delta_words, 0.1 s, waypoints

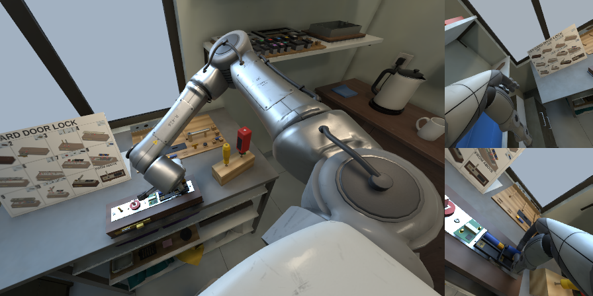R -158 566 365, 19 98 8, -39 0 92, 1, tips 18 38 122, 19 62 124, 7 48 68, -11 46 60. L -619 192 -129, 0 100 0, 63 0 -78, 104, tips 9 10 133, 25 -112 135, 7 -113 135, -11 -113 131. Base. Head -39 46. Camera 658, 0 72 70, 100 0 0

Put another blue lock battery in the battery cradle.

R left 3 down 5 near 1 tipaway 0 close 1t501508497i501493497m500500500r500500500 L right 0 tipaway 0 B499499500 E504500
